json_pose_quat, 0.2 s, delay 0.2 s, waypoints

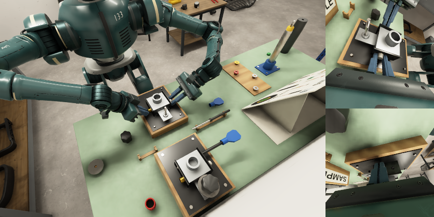R 391 8 63, 0 59 -81, -100 0 0, 3. L 392 134 60, -14 -77 -62, -98 0 21, 15. Base. Camera 782 -87 606, -55 25 -80, 47 88 -5
{"right": {"position": [0.391, 0.008, 0.063], "rotation": [0.219, -0.671, 0.673, 0.220], "gripper": 0.003}, "left": {"position": [0.392, 0.134, 0.060], "rotation": [0.367, 0.667, -0.606, 0.231], "gripper": 0.015}, "base": [0.000, 0.000, 0.000]}

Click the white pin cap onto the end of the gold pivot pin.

{"right": {"position": [0.391, 0.009, 0.063], "rotation": [0.220, -0.669, 0.674, 0.223], "gripper": 0.007}, "left": {"position": [0.392, 0.140, 0.060], "rotation": [0.368, 0.668, -0.605, 0.228], "gripper": 0.008}, "base": [0.000, 0.000, 0.001]}
